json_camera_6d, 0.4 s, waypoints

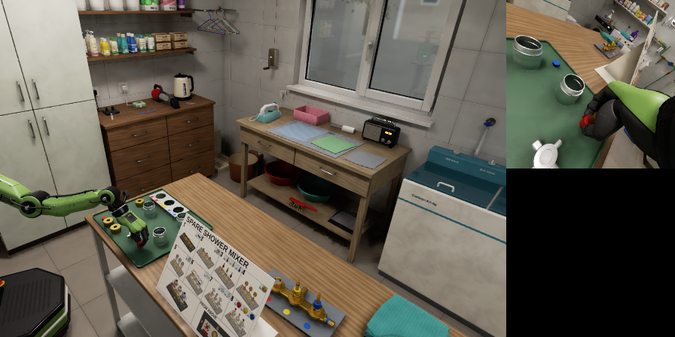R -464 295 1346, -4 88 47, 91 23 -35, 16, tips 16 30 124, 23 61 125, 6 62 125, -10 40 62. Base. Camera 1775, 3 -88 -47
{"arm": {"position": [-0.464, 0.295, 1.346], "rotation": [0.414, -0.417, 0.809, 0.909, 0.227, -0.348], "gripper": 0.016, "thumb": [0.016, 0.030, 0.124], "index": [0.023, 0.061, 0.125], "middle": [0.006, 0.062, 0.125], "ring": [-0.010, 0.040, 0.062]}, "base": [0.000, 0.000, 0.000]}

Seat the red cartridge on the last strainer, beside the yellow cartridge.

{"arm": {"position": [-0.462, 0.226, 1.307], "rotation": [0.418, -0.416, 0.808, 0.908, 0.228, -0.352], "gripper": 0.002, "thumb": [0.017, 0.050, 0.118], "index": [0.022, 0.052, 0.122], "middle": [0.005, 0.053, 0.122], "ring": [-0.010, 0.041, 0.058]}, "base": [0.000, 0.000, 0.000]}
